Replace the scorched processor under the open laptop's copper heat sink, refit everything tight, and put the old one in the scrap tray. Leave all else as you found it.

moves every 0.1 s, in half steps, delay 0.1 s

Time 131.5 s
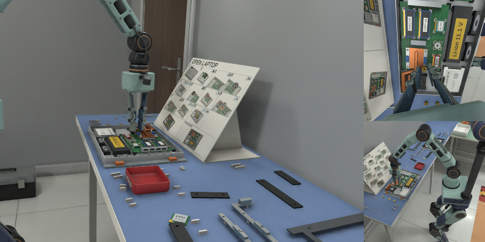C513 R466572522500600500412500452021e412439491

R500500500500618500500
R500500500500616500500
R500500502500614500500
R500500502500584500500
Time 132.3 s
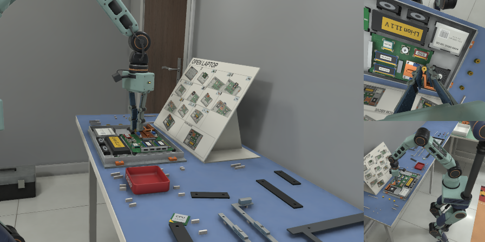C513 R465572522500600500418500558015e406440500

hold
hold
hold
hold
R500500498500452500500
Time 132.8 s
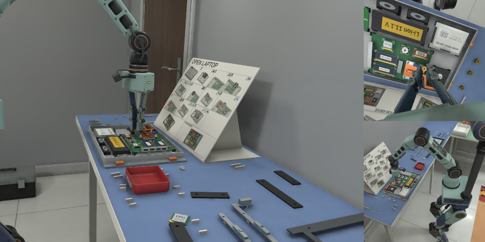C513 R465572522500600500418500558015e406440500

R500500498500404500500
R500500498498384500500
R500500498498384500500
R500500498500384500500e524496461
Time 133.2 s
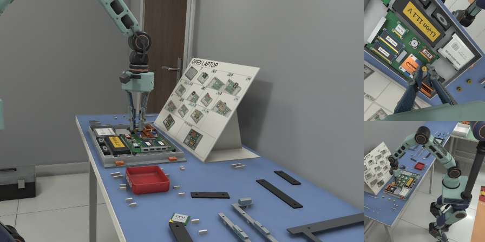C513 R465572522500600500400500495015e410440494

R500500498500382500500
R500500498500384500500
R500500498500384500500
R500500498500384500500
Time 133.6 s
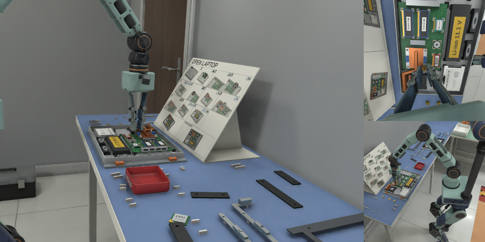C513 R465572522500600500439500421015e415439487

R500500498500386500500
R500500498500384500500e523504460
R501500496500384500500
R501500496500386500500
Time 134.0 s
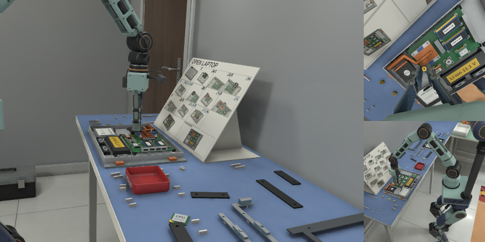C513 R465572522500600500521500402015e420440479

R501500496500386500500
R501500496500384500500
R501500496499386498500e524510463
R501500496499386498500
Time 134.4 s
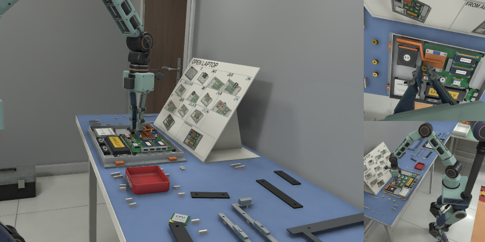C513 R465572522500600500588500452015e424442472

R501500496500386500500
R501500496500386500500
R501500496498384500500
R501500496498386500500
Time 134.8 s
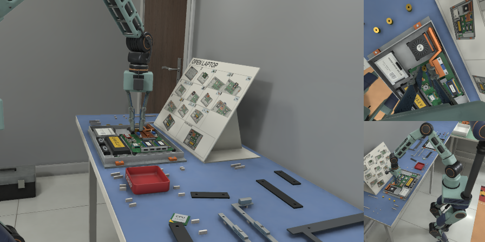C513 R465572522500600501593500535015e429446465

R501498496498386500500
R501498496500384500500e522526462
R501498496500392500500
R501498496500420500500
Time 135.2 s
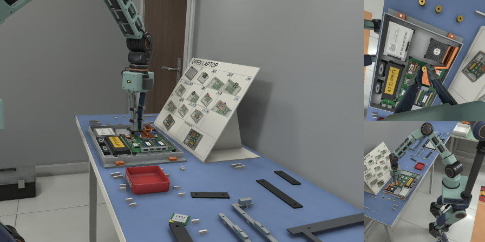C513 R465572523500600500535500594015e434451458

R501498496500450500500
R501498496498476500500
R501496496
hold
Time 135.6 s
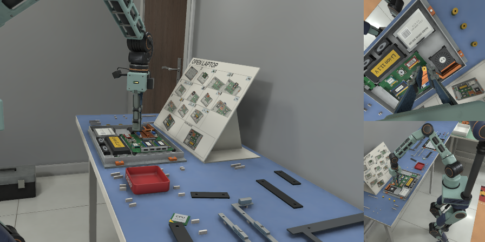C513 R465572523500600500502500600015e435453456

hold
R501496496500470498500
R501496496500440498500
R499498496498430500500e514520479
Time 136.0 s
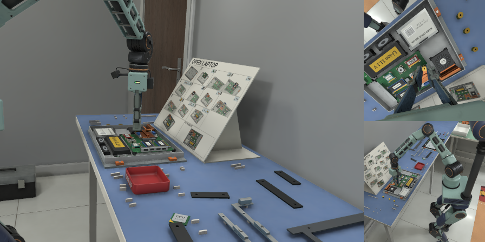C513 R466571522500600501481499598015e436453454

R500500498498432500500
R501500496500456500500
hold
hold
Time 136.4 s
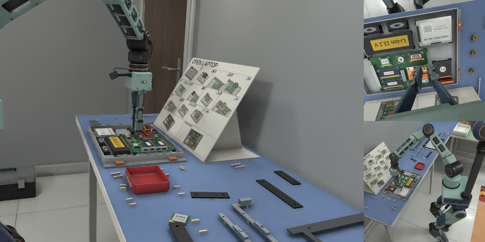C513 R466571522500600501450499586015e438456451

hold
R498490500498508501500
R495480503498516501500
R482476522498530500500
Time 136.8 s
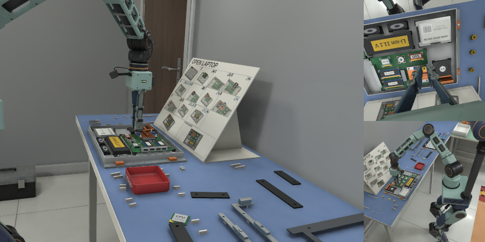C513 R465569522500600500455500589015e437455452

R465480547500544500500
R450488568500546500500
R441494578500546500500
R437498583500550500500
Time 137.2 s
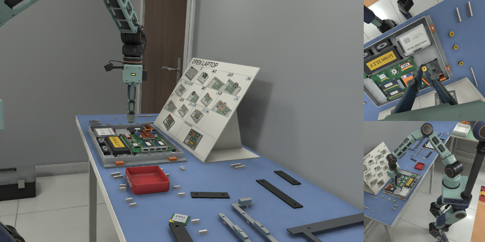C513 R455566535500600500486500599015e433451464

R439500585500554500500e484496572
R439500584502554500500
R437502583502556500500
R441514578502560500500
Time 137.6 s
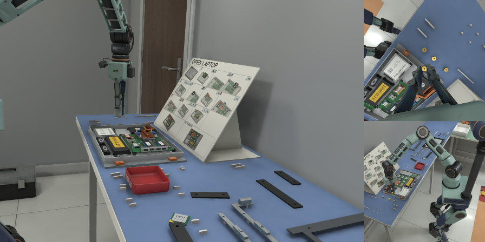C513 R442567554500600500527500596015e429450481

R449530571502562500500
R462546550502558500500
R481552526500548500500
R494540509500530500500
